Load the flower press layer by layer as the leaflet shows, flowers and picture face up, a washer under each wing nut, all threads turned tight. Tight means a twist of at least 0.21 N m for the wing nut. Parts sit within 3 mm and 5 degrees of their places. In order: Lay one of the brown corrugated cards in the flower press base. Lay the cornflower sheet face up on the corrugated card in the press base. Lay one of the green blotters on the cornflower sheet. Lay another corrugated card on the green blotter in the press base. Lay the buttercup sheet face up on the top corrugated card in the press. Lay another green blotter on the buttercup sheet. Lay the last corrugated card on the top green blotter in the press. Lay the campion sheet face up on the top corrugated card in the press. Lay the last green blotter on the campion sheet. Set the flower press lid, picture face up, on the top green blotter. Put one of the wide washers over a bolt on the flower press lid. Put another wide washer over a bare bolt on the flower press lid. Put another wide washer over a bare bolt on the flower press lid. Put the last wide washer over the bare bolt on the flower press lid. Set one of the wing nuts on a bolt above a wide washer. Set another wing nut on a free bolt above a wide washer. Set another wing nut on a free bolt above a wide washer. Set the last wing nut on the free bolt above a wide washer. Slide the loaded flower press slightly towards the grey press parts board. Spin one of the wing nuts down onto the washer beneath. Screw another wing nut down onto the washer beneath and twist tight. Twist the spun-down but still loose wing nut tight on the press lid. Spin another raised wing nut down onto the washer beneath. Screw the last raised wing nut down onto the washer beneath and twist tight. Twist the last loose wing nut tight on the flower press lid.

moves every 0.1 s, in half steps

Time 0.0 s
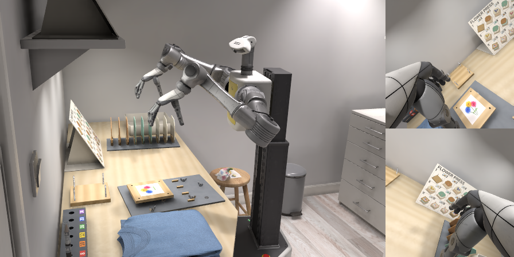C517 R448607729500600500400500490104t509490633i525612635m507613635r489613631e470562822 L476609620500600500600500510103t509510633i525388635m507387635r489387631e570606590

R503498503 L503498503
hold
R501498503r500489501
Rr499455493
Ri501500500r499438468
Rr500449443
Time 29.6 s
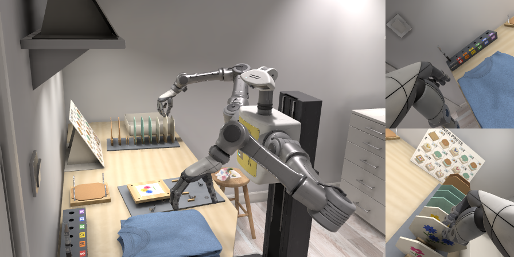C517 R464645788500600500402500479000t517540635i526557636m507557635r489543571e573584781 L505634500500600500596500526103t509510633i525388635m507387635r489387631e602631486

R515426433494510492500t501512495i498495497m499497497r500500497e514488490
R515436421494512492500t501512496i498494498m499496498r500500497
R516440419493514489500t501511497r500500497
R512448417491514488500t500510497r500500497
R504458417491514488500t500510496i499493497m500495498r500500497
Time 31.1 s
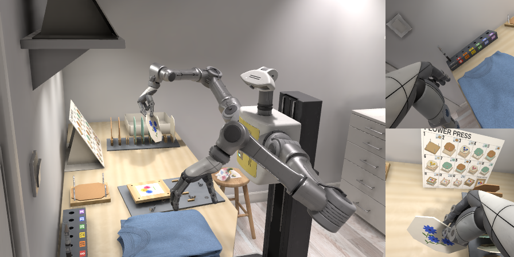C517 R448631722530591471410537522000t517542634i526556635m507557635r489547560e527592780 L505634499500600500596500526103t509510633i525388635m507387635r489387631e602631486

R449522416489522483500t500511496
R450522414491522484500t500511496
R450524414491522484500t500511496
R450524414489522483500t500511496
R452524415489522483500t499511496
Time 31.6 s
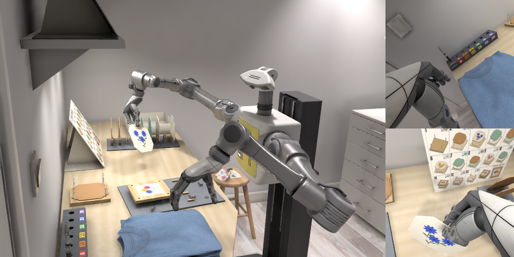C517 R432638696537581454425555537000t517542634i526557636m507557635r489547560e497605769 L505634499500600500596500526103t509510633i525388635m507387635r489387631e602631486

R451524417490522486500t499511496
R451522417490522486500t499511496
R451524417489522483500t499511496
R451524417489524483500t499511496
R451524417490524486500t499511496
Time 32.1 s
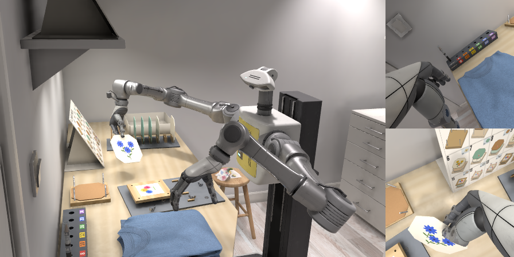C517 R418645672538569439444570545000t517542634i526557636m507557635r489547560e478614750 L505634499500600500596500526103t509510633i525388635m507387635r489387631e602631486

R453522417490522486500t499511496
R453524417490522486500t499511496e452514419
R451524417490524486500t499511496
R451522417488524485500t499511496
R451524417489524483500t499511496
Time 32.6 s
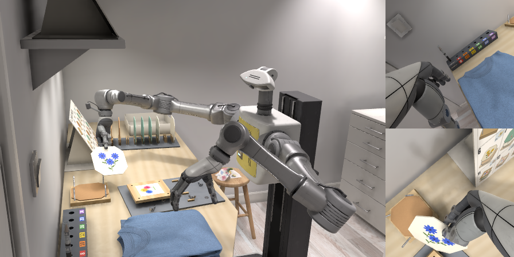C517 R405650650535559427463580548000t517542634i526557636m507557635r489547560e465619728 L505634499500600500596500526103t509510633i525388635m507387635r489387631e602631486

R451524417489524483500t499511496
R452522419490524486500t499511496
R456520427491522488500t499511496
R474512455494514494500t499511496
R490504486496506499500t498511496
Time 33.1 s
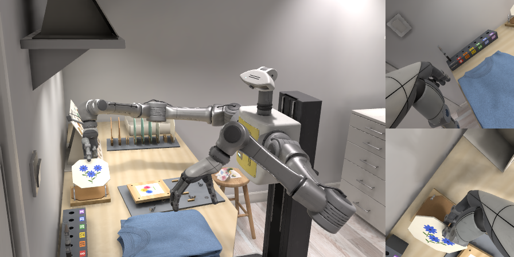C517 R392656627527548417486588546000t517542634i526557636m507557635r489547560e460621703 L505634499500600500596500526103t509510633i525388635m507387635r489387631e602631486

Rt498511496
Rt498511496
Rt498511496
Rt498511496
R501500503t498511496m500497498
